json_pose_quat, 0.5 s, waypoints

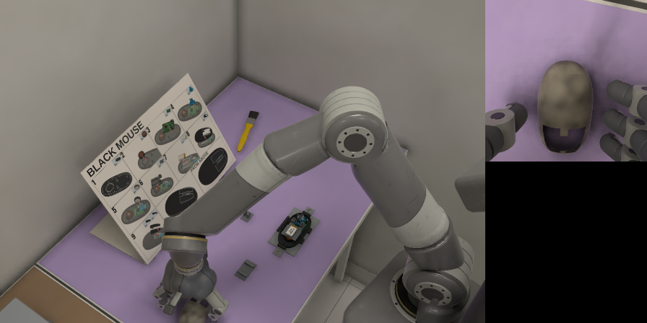R 442 319 39, 0 0 -100, 95 31 0, 75, tips 0 -51 176, 30 47 178, 0 48 178, -30 48 178. Base. Camera -78 694 1220, 47 -48 -74, -72 -70 0
{"arm": {"position": [0.442, 0.319, 0.039], "rotation": [0.001, -0.588, -0.809, 0.000], "gripper": 0.075, "thumb": [0.000, -0.051, 0.176], "index": [0.030, 0.047, 0.178], "middle": [0.000, 0.048, 0.178], "ring": [-0.030, 0.048, 0.178]}, "base": [0.000, 0.000, 0.000]}

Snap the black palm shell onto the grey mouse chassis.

{"arm": {"position": [0.442, 0.320, 0.026], "rotation": [0.000, -0.588, -0.809, -0.001], "thumb": [0.000, -0.050, 0.176], "index": [0.030, 0.048, 0.178]}}
